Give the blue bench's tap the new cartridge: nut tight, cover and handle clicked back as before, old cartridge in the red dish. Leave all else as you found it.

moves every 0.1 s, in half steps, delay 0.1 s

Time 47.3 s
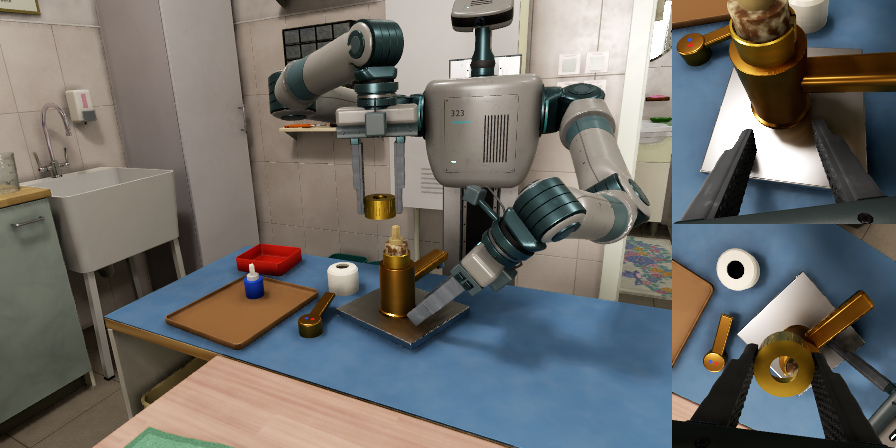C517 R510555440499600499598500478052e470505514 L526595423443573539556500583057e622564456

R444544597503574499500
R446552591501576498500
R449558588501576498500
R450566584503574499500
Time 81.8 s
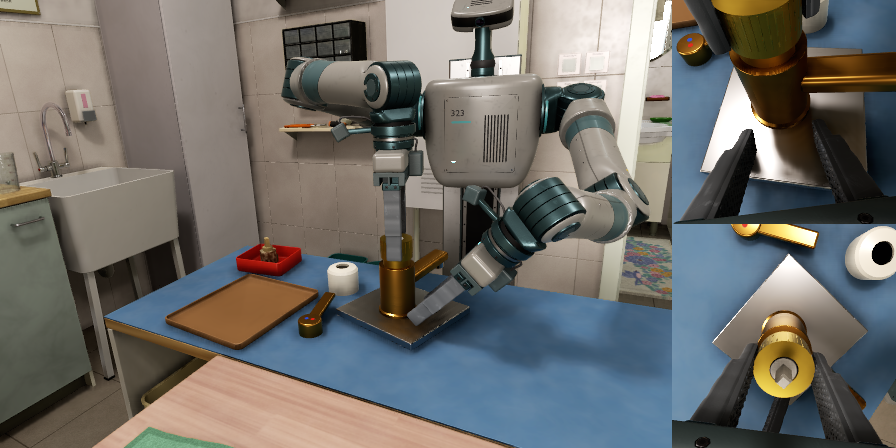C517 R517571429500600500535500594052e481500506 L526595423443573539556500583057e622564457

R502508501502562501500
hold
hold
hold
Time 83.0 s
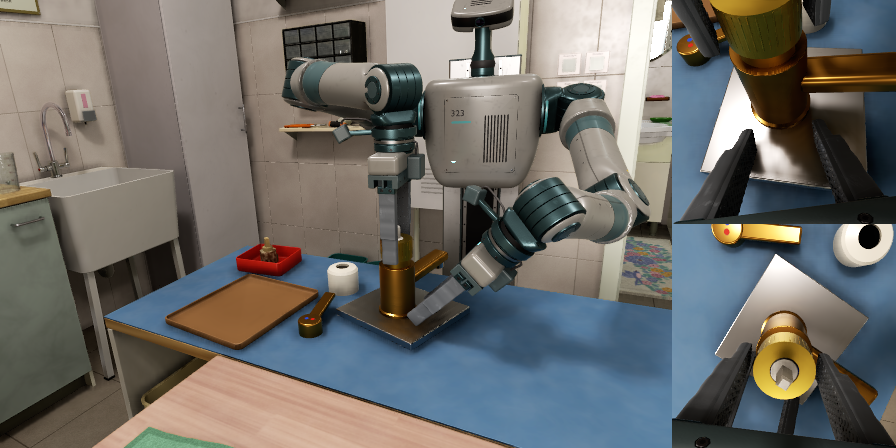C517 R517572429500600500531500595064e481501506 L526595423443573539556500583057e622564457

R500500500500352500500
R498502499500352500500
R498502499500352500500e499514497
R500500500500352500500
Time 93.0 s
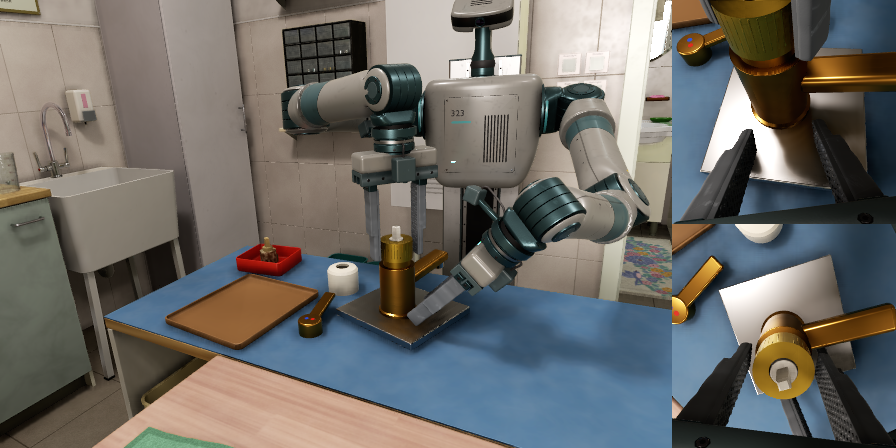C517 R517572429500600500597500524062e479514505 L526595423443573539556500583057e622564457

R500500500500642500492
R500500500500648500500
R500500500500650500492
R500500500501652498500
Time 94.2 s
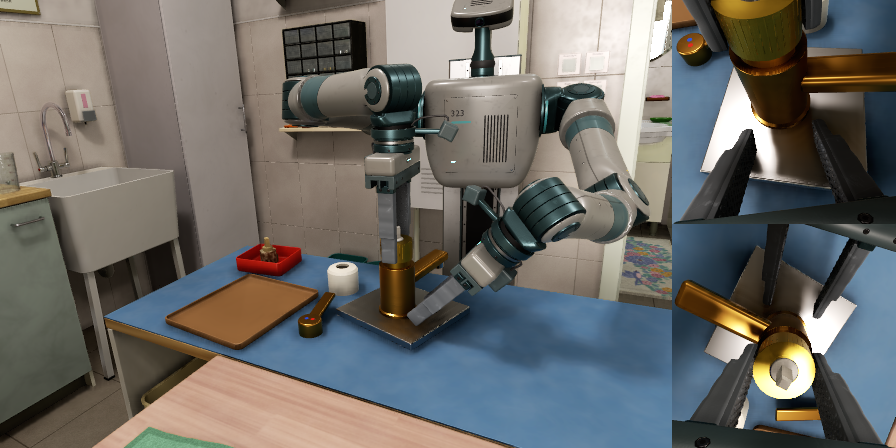C517 R517572429500600500445500416053e480510505 L526595423443573539556500583057e622564456

R501498498500652500500
R501498498500652500500e507484498
R501498498500652500500
R501498498500652500500
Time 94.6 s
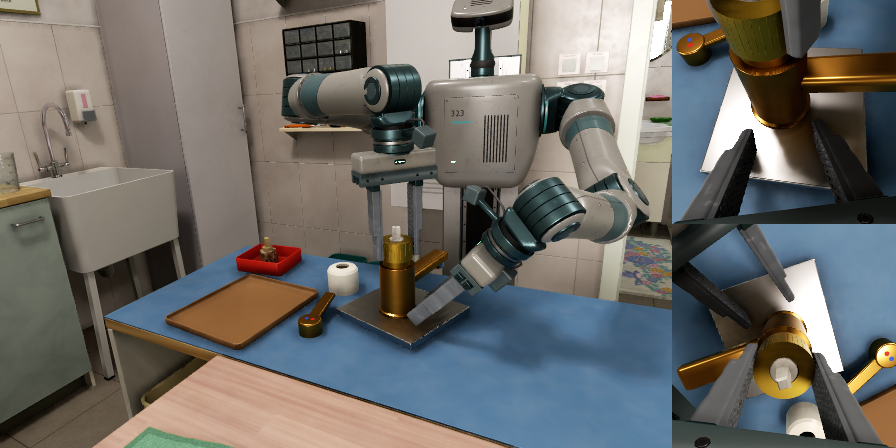C517 R517572429500600500401500484053e480508506 L526595423443573539556500583057e622564457

R499498497499652502500
R499498497499652502500
R499498497499650502500
R499498497499650502500
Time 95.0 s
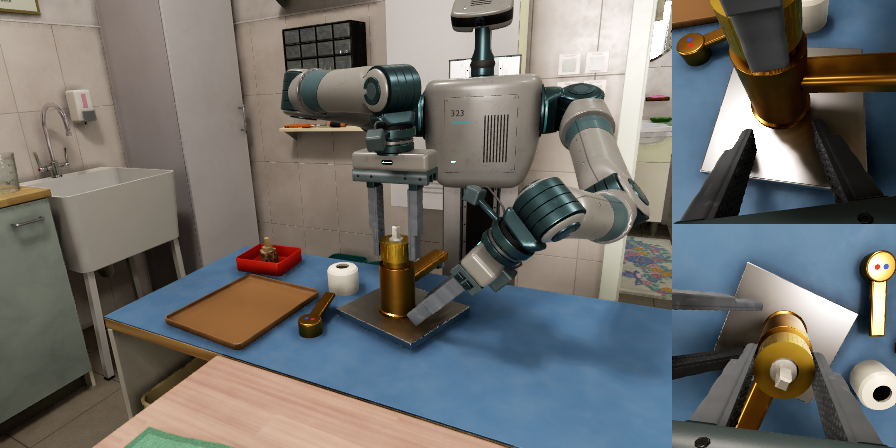C517 R517572429500600500422500562053e480506506 L526595423443573539556500583057e622564457

R499498497500652500500
R499498497500652500500
R498498499502652501500e511480499
R498498499502652501500
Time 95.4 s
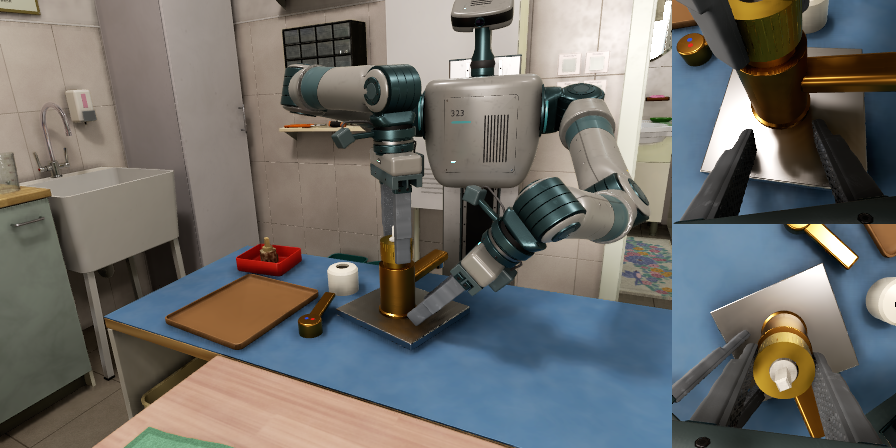C517 R517572429500600500493500600053e480504506 L526595423443573539556500583057e622564457

R498498499502644501500
R498498499502606501500
hold
hold
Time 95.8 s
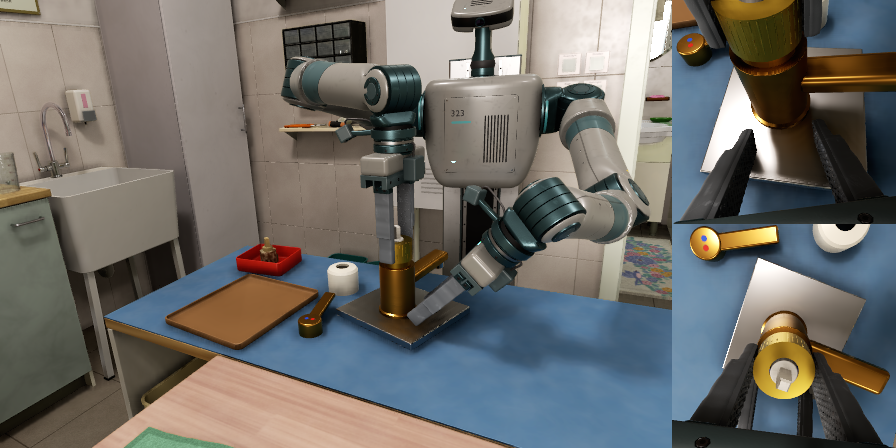C517 R517572429500600500565500576053e481500507 L526595423443573539556500583057e622564457

hold
hold
hold
R498498499502454501512
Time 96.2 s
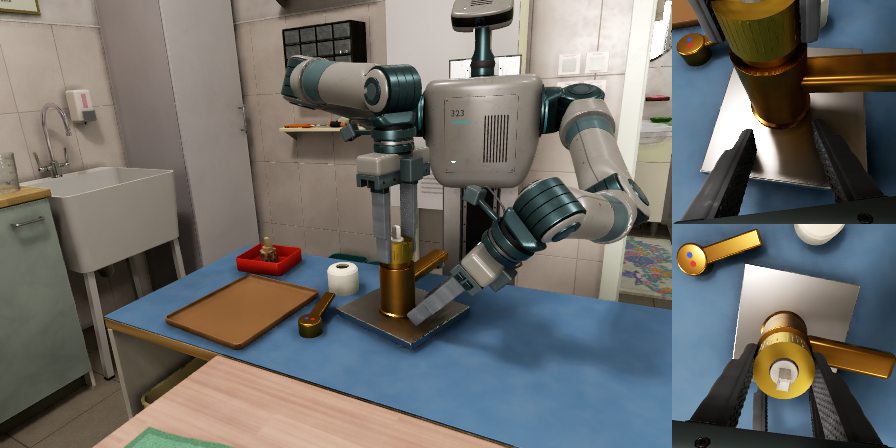C517 R517572429500600500573500569053e481500507 L526595423443573539556500583057e622564456

R498498499502408501500
R500498500502370501500
R502502501500356500500
R500500500500352500500
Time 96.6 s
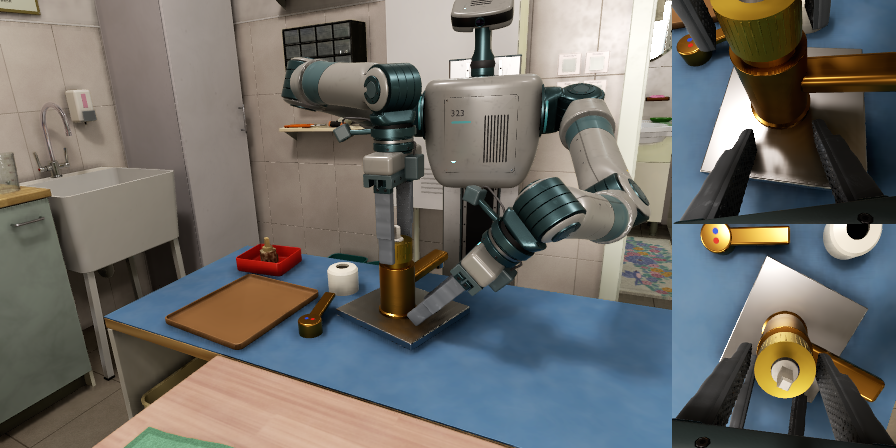C517 R517572429500600500542500591065e481501506 L526595423443573539556500583057e622564457

R500500500500350500500
R497502501500348500500
R498502499500348500500
R498500499500348500500
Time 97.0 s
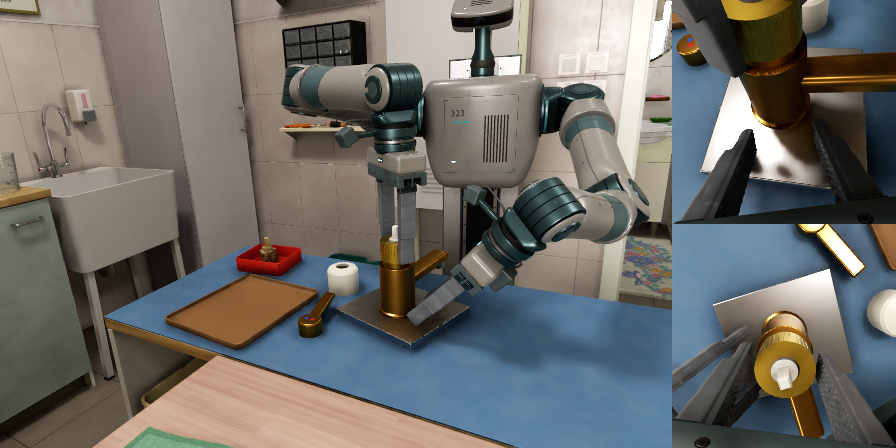C517 R517572429500600500462500593065e480504506 L526595423443573539556500583057e622564456

R498500499500348500500
R500502500500348500500e501510496
R500502500500350500500
R500500500500350500500
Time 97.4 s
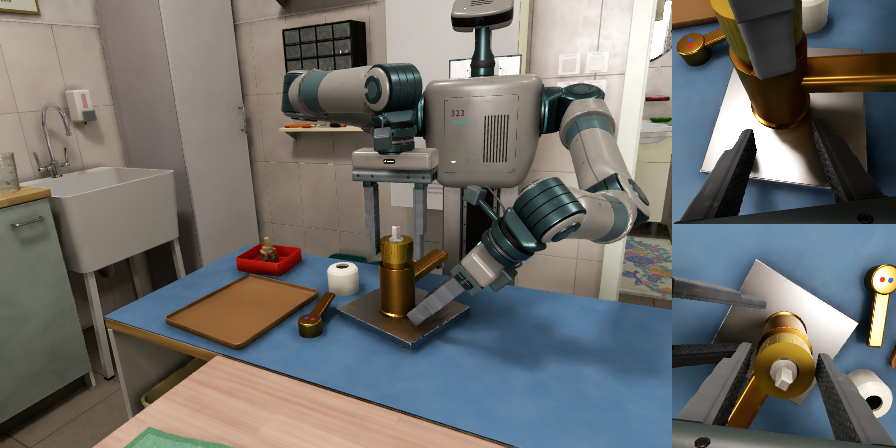C517 R517572429500600500406500534065e480507506 L526595423443573539556500583057e622564456

R500500500500348500500
R498500499501348498500
R498502499501348498500
R498502499500350500500
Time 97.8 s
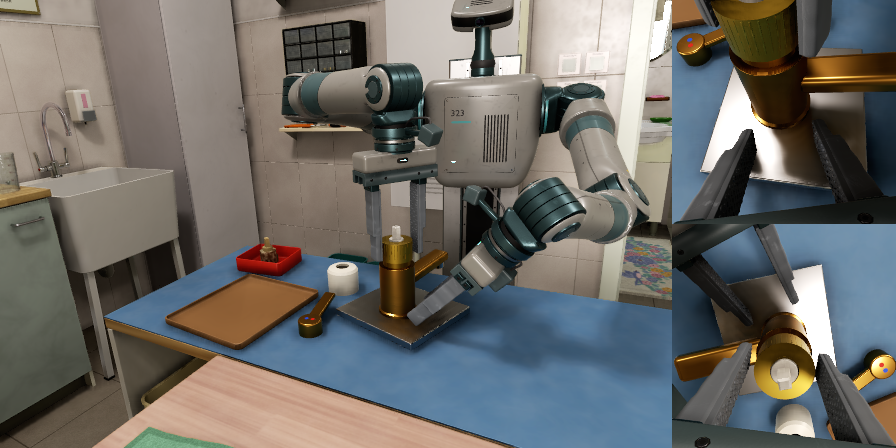C517 R517572429500600500411500454065e480508505 L526595423443573539556500583057e622564457

R500500500500348500500
R500500500500348500500
R500500500500348500500
R498502499500348500500
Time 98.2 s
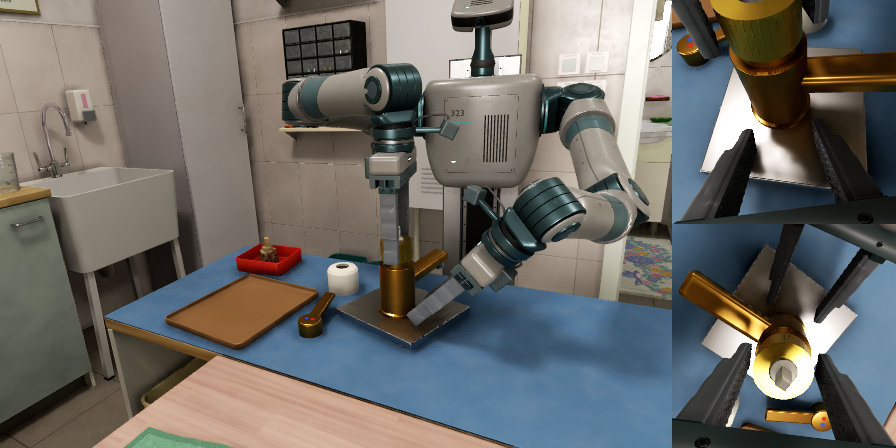C517 R517572429500600500475500403065e479510505 L526595423443573539556500583057e622564457

R497502501500350500500
R500500500500350500500
R500500500500348500500
R500500500500348500500
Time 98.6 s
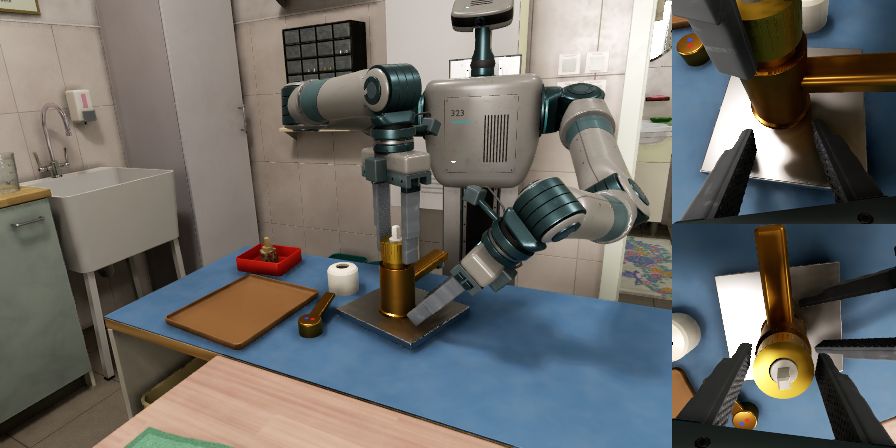C517 R517572429500600500554500416065e479512505 L526595423443573539556500583057e622564457

R498500499500348500500e503502499
R498500499500348500500
R498500499500356500500
R500500500500396500500
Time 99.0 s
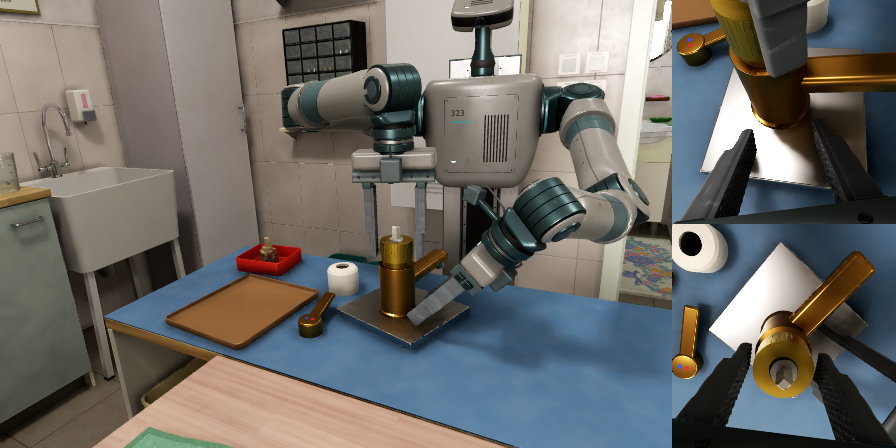C517 R517572429500600500599500484065e479513505 L526595423443573539556500583057e622564457

R500502500500440500500
hold
hold
hold
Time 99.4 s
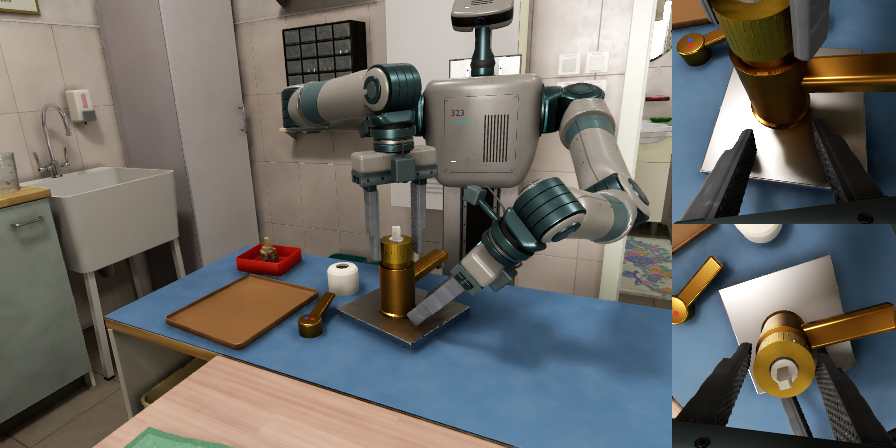C517 R517572429500600500596500529065e479513505 L526595423443573539556500583057e622564457

hold
R500500500500540500492
R500500500500580500500
R500500500500610500492
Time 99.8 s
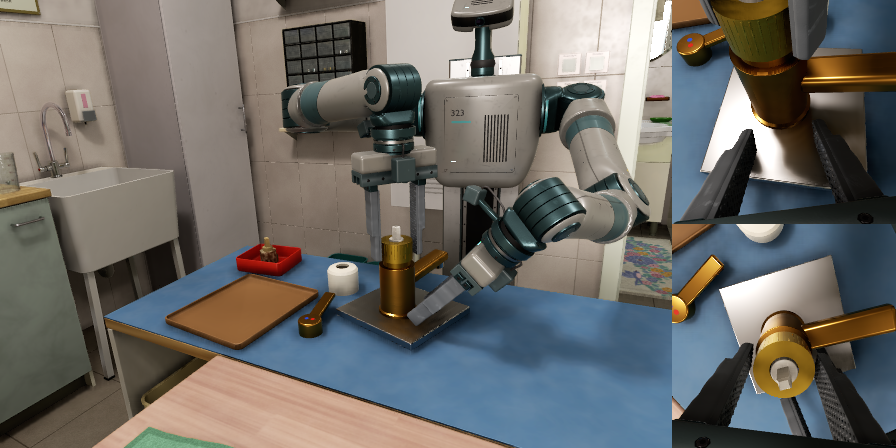C517 R517572429500600500597500526057e479513505 L526595423443573539556500583057e622564457

R498500499500624500500
R500500500500628500492
R500500500500630500500
R500500500500630500500
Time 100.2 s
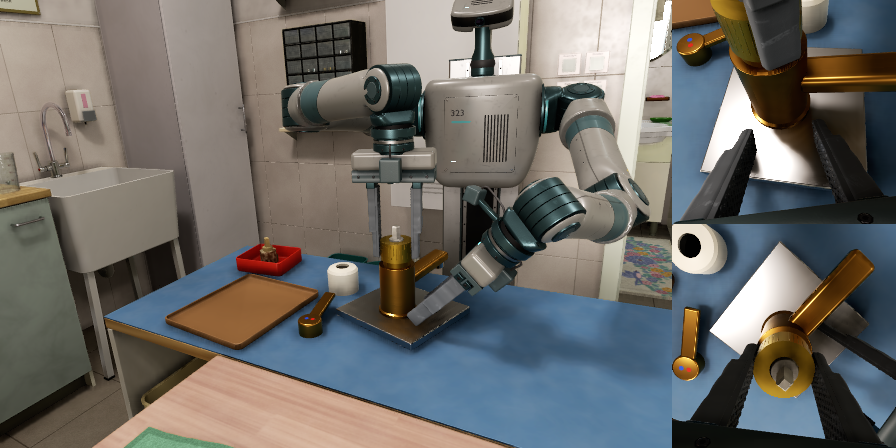C517 R517572429500600500593500463052e479513505 L526595423443573539556500583057e622564457

R500500500500630500500
R500500500500630500500e504490499
R500500500500630500500
R500500500500630500500
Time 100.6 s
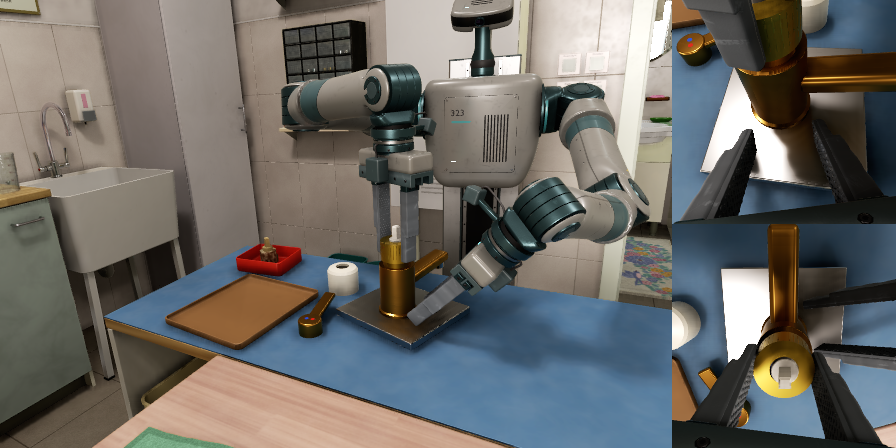C517 R517572429500600500546500411052e479512505 L526595423443573539556500583057e622564457

R500500500500632500500
R501500498500632500500
R501500498500624500500
R501500498500590500500
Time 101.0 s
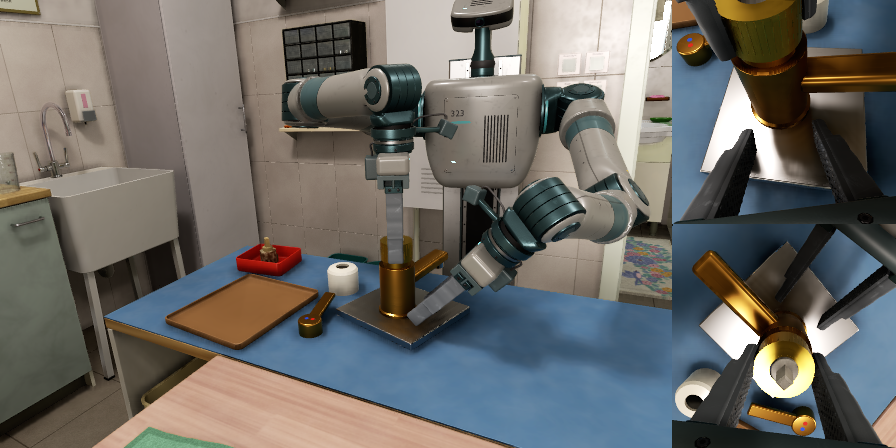C517 R517572429500600500476500403052e479510505 L526595423443573539556500583057e622564456

R501500498500552500500
hold
hold
hold
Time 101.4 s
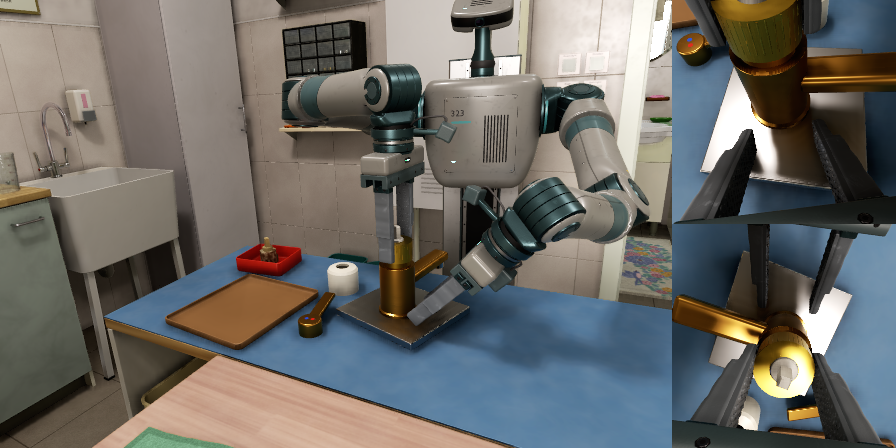C517 R517572429500600500441500419052e479510505 L526595423443573539556500583057e622564456

hold
R501498498500546500500
R501498498500592500500
R501498498500628500500e508488496
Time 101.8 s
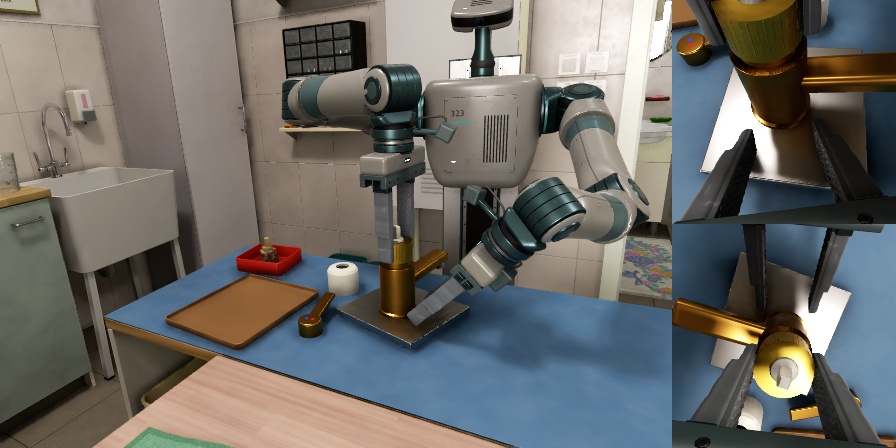C517 R517572429500600500436500423052e479510505 L526595423443573539556500583057e622564456

R501498498500642500500
R501498498500648500500
R501498498500650500500
R501498498500652500500
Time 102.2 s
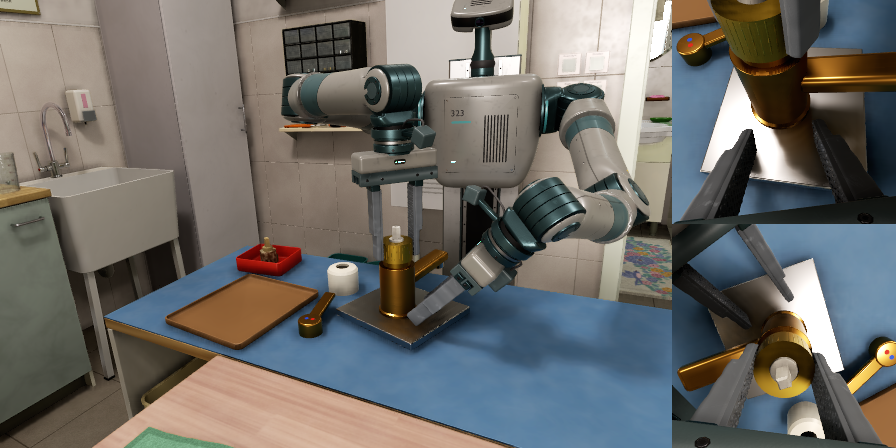C517 R517572429500600500401500485052e480508506 L526595423443573539556500583057e622564457

R499498497500652500500
R499498497500652500500e510482497
R499498497500652500500
R499498497500652500500
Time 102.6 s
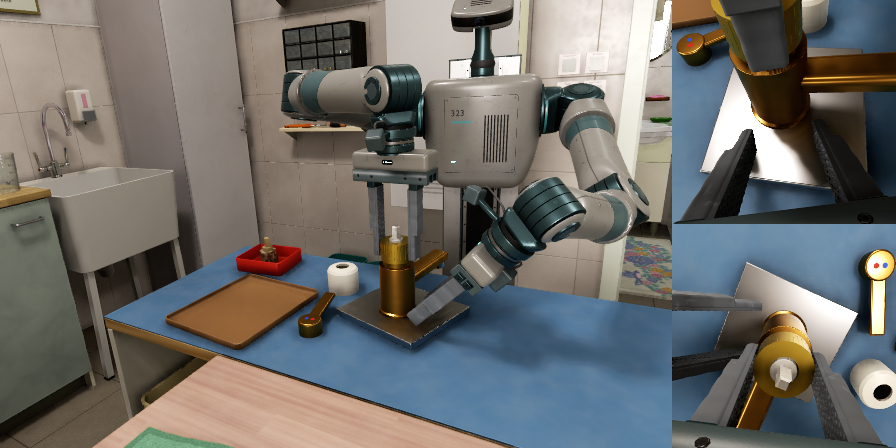C517 R517572429500600500422500563052e480506506 L526595423443573539556500583057e622564457

R499498497500644500500
R499498497500604500500
R499498497500560500500
hold
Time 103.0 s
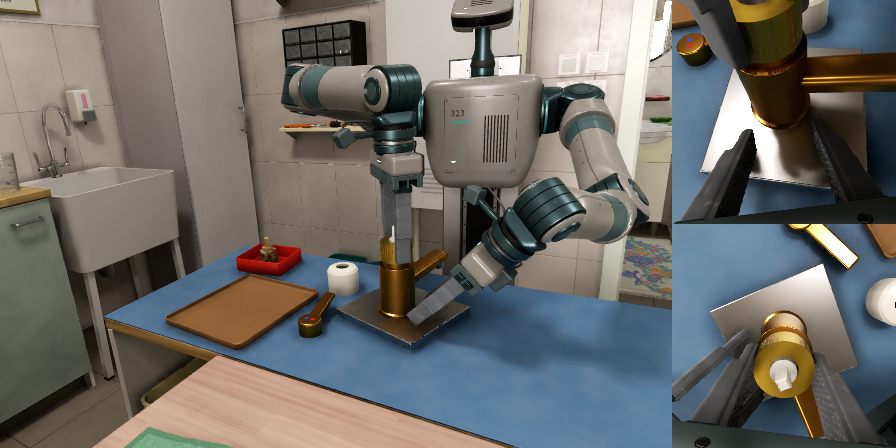C517 R517572429500600500488500599052e480503506 L526595423443573539556500583057e622564456

hold
hold
hold
R498498499500546500500
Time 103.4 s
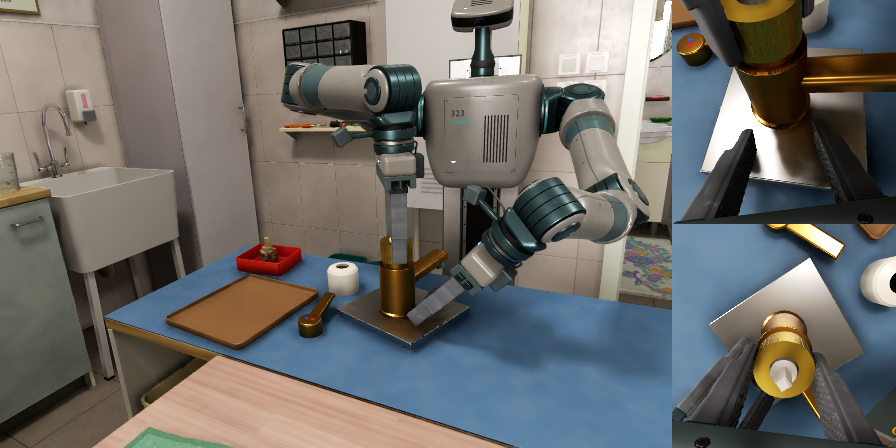C517 R517572429500600500500500600052e481503506 L526595423443573539556500583057e622564456

R498498499500592500500
R498498499500628500500
R498498499500636500500
R498498499500602500500
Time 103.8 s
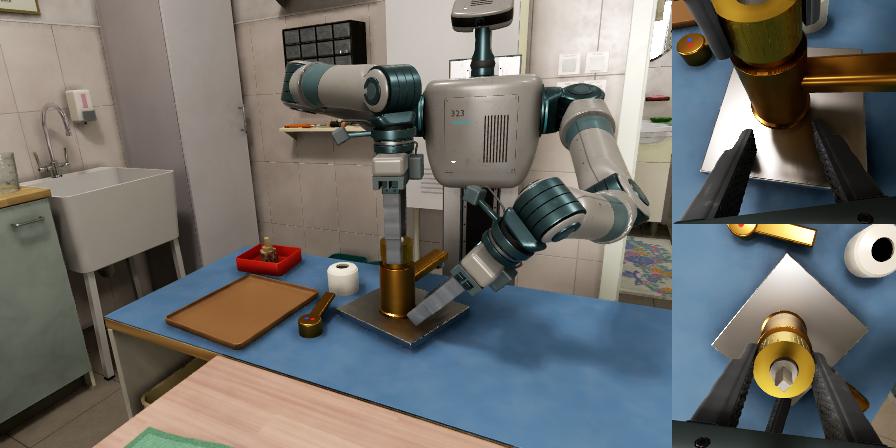C517 R517572429500600500537500593052e481502506 L526595423443573539556500583057e622564457

R498498499500560500500
hold
hold
hold
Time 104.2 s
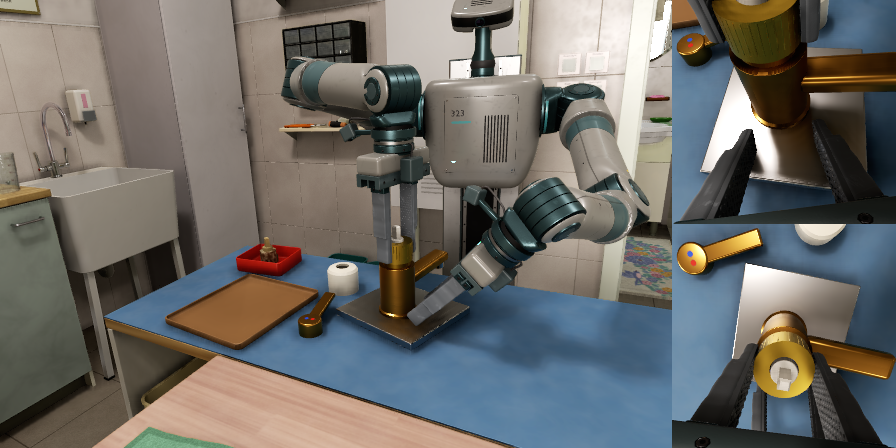C517 R517572429500600500572500569052e481500507 L526595423443572539556500583057e622564456

hold
hold
R498498499500458500512
R498498499500414500500
